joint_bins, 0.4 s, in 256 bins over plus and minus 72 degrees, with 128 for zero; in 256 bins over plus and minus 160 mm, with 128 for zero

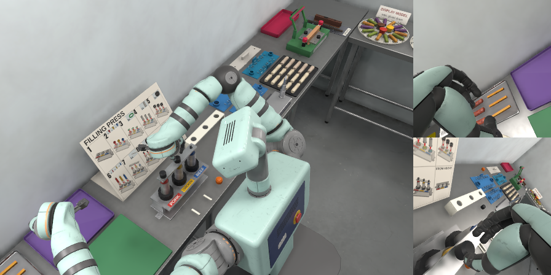R joints 143 30 -100 100 -109 132 -66, 406 -24 247, 1 -4 -100, 23 -97 4, 24, tips 13 21 104, 21 57 105, 5 58 105. L joints 52 122 -20 108 127 -83 61, 451 440 334, 0 0 -100, -97 -26 0, 21, tips 14 -16 90, 14 -62 92, 5 -37 63. Torso joints 180. Base. Camera -123 524 1181, 39 -54 -75, -81 -59 0

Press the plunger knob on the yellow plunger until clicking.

128 128 128 129 128 128 128 65 128 131 128 127 125 128 129 125 128 128 128 128 128 128 128 128 65 128 128 128 128 128 128 128 128 128 128 128 128 128
